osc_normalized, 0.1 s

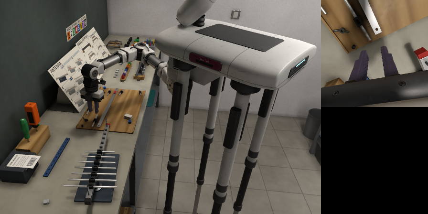R 574 287 124, 0 1 -100, -92 -40 0, 26. Base. Camera -476 970 917, 55 -64 -53, -74 -67 4

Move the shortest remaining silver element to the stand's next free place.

[0.069, -0.040, -0.060, 0.003, 0.004, 0.118, 0.53, 0.000, 0.000, 0.000]
